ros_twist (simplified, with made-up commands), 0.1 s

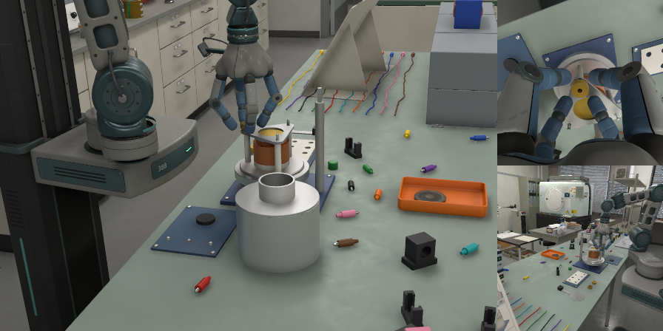R 368 10 150, 0 0 -100, 81 59 0, 38, tips 0 -29 157, 28 0 157, 0 29 158, -29 0 158. Base. Camera 904 -1099 567, -40 83 -39, 91 42 -4

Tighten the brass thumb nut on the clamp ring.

twist: {linear: {x: 0.000, y: 0.000, z: 0.000}, angular: {x: 0.00, y: 0.00, z: 2.24}}
gripper: {position: 0.038}
thumb: {thumb_x: 0.000, thumb_y: 0.000, thumb_z: 0.000}
index: {index_x: 0.000, index_y: 0.000, index_z: 0.000}
middle: {middle_x: 0.000, middle_y: 0.000, middle_z: 0.000}
ring: {ring_x: 0.000, ring_y: 0.000, ring_z: 0.000}
cmd_vel: {linear: {x: 0.000, y: 0.000}, angular: {z: 0.00}}
